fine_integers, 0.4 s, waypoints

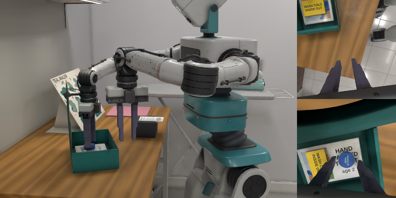R 523 -107 54, 0 0 -100, -32 -95 0, 61. L 420 176 158, 1 -1 -100, -100 -3 -1, 30. Base. Camera 611 1243 519, -23 -95 -21, -97 24 0
52251,-10653,5387,-30985,5154,37,6132,42042,17619,15795,22489,-21933,120,2961,0,0,0

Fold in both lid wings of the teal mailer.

51254,-13251,14185,-31434,-129,-82,6132,46787,15415,19150,22486,-21946,133,2961,-4,-3,1
